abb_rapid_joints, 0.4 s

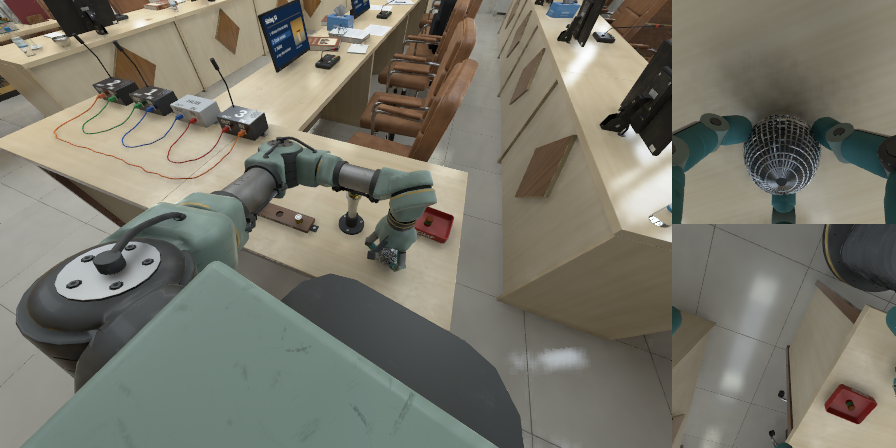R joints -15 131 29 110 -81 101 92, 380 -347 358, 0 0 -100, 0 100 0, 142, tips 0 -82 147, 71 41 147, -71 41 147. L joints 69 25 -82 115 -148 119 155, 407 68 31, 0 0 -100, -30 95 0, 48, tips 0 31 148, 29 -17 147, -28 -16 147. Torso joints 343. Base. Head 31 54. Camera 88 37 568, 50 31 -81, 52 -86 0
T_ROB_R: MoveAbsJ [-14.9,131.4,28.7,109.7,-81.2,101.3,92.3], vmax, fine, tool0;
T_ROB_R: g_MoveTo 142.1;
T_ROB_R: Set_thumb [0.0,-81.8,146.7];
T_ROB_R: Set_index [70.7,40.8,146.7];
T_ROB_R: Set_middle [-70.7,40.8,146.7];
T_ROB_L: MoveAbsJ [69.0,25.2,-82.4,114.9,-148.4,118.5,155.0], vmax, fine, tool0;
T_ROB_L: g_MoveTo 48.2;
T_ROB_L: Set_thumb [0.0,30.5,147.5];
T_ROB_L: Set_index [28.8,-16.8,147.1];
T_ROB_L: Set_middle [-28.1,-16.5,147.3];
Set_torso [343.2];
Set_base [0.0,0.0,0.0];
Set_head [31.2,53.9];

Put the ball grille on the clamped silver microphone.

T_ROB_L: MoveAbsJ [70.1,25.2,-81.9,115.4,-147.5,119.5,154.9], vmax, fine, tool0;
T_ROB_L: g_MoveTo 29.4;
T_ROB_L: Set_thumb [0.0,6.0,135.1];
T_ROB_L: Set_index [-1.8,1.5,129.6];
T_ROB_L: Set_middle [2.4,1.8,129.9];
Set_base [0.0,-0.1,0.0];
